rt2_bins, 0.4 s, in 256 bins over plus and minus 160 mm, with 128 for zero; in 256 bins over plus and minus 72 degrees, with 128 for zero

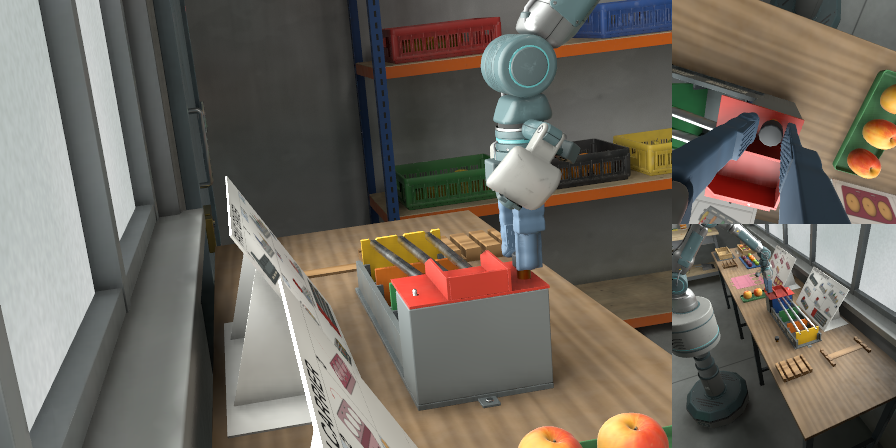R 356 -448 1015, 0 -1 -100, 80 60 0, 32. Base. Camera 1349 -153 1343, -84 -48 -24, -47 87 -11

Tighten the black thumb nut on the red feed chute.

0 125 130 124 128 128 163 164 128 128 128
